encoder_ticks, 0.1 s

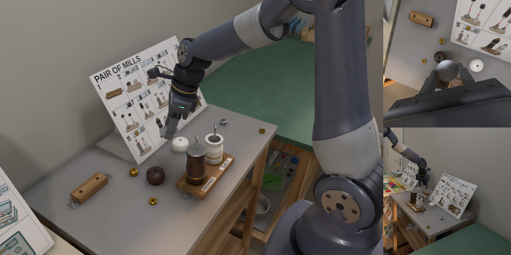R joints 13 28 94 19 49 120, 520 -48 160, 25 19 -95, 60 -80 -1, 52. Torso joints 532. Base. Camera 95 489 648, 45 -68 -58, -83 -55 1
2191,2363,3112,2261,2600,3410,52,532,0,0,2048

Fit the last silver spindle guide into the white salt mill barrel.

2257,2311,3153,2255,2620,3392,42,532,0,0,2048
